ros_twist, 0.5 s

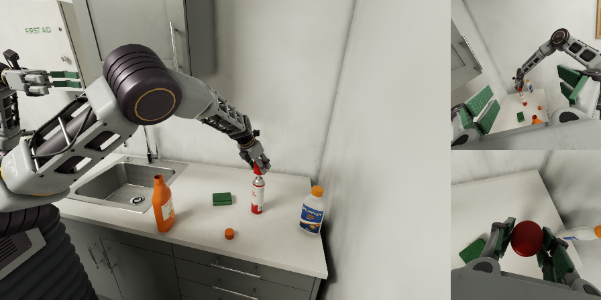R 625 -680 1159, 43 -31 -85, -59 -81 0, 51. L 358 -94 1514, 15 -99 -7, -99 -15 -1, 112. Camera -130 -743 1576, 87 25 -42, 27 -96 -1

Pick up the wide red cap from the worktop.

right_twist: {linear: {x: 0.003, y: 0.001, z: 0.000}, angular: {x: 0.00, y: 0.01, z: 0.01}}
right_gripper: {position: 0.045}
left_twist: {linear: {x: -0.001, y: 0.000, z: 0.000}, angular: {x: 0.00, y: 0.00, z: 0.00}}
left_gripper: {position: 0.112}
